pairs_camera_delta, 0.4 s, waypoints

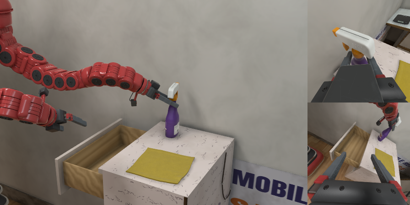R -283 81 1307, 34 26 90, 93 -20 -29, 80. L 85 2 1595, 83 43 36, 21 35 -91, 43. Camera 1590, 1 -93 -36

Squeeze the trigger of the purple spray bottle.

R: position x=+0 y=+0 z=+0 rotation rx=+0.0 ry=+0.1 rz=+0.0 | L: position x=-41 y=-20 z=-9 rotation rx=-0.1 ry=+5.1 rz=+2.1
